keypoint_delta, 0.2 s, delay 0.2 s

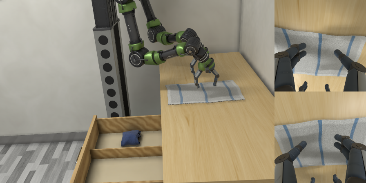R 310 725 1521, 0 100 0, -100 0 4, 74, tips 0 -46 146, 12 46 147, -12 45 147. L 318 722 1697, 1 100 0, 100 -1 -4, 75, tips 0 47 145, 12 -45 146, -12 -45 146. Base. Camera 1597, -4 43 90, 99 10 0

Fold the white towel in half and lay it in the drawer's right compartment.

R499514499490500500509500500t500505500i500496500m500495500 L499515499490500501510500501t500495500i500505500m500505500 B500500500
